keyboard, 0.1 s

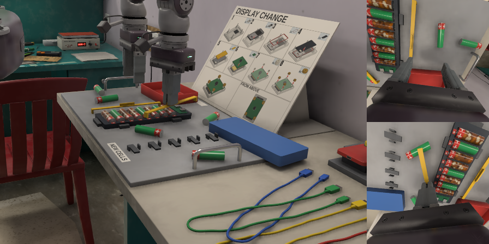R -18 288 974, -2 100 -1, -79 -1 61, 3. L -124 275 1144, -1 100 -1, -44 0 90, 74. Base. Camera 363, 1 33 94, 100 -4 0

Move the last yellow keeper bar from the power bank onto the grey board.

R> d12 f10 s3 q4 x3
